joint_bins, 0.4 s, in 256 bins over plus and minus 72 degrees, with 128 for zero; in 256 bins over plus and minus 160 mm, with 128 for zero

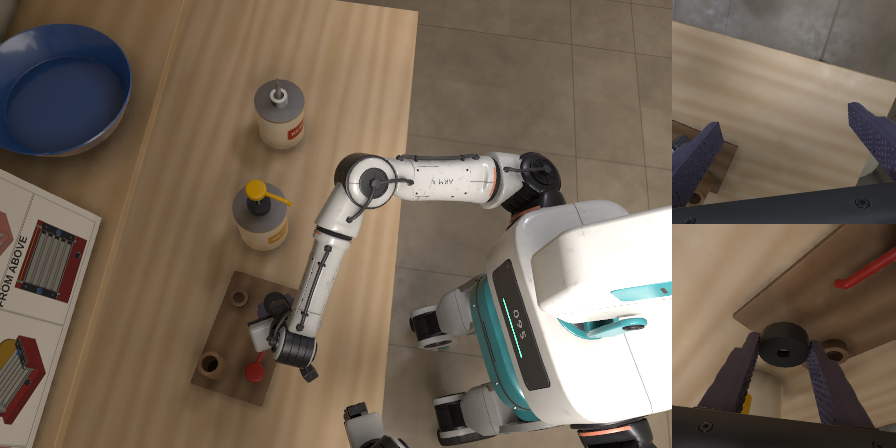R joints 105 8 -124 77 95 -88 143, 533 -169 66, 9 -49 -87, 98 18 0, 49. L joints 124 35 -97 95 119 -100 66, 431 152 288, 0 0 -100, -8 100 0, 128. Torso joints 376. Base. Camera 510 95 1217, -11 -34 -93, -98 20 5

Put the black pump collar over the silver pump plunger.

141 139 129 145 126 129 117 77 128 128 128 128 128 128 128 255 128 128 128 128
